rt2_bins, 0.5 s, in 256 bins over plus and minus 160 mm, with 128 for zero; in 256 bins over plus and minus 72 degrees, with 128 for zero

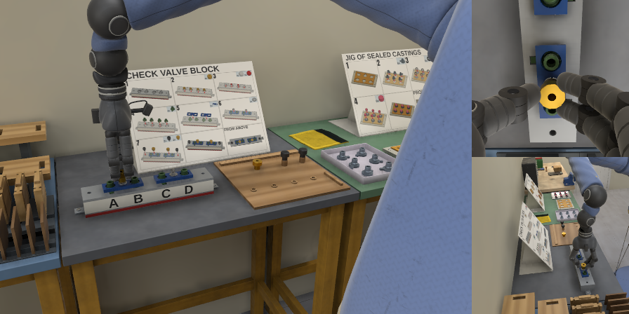R 788 117 94, 1 0 -100, -89 46 -1, 14, tips 0 -21 176, 15 15 177, -15 17 178. Camera -52 579 520, 65 -65 -39, -71 -70 0

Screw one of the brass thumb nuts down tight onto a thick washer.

0 126 127 128 129 128 31 255 128 128 128 128 128 128 128 128 128
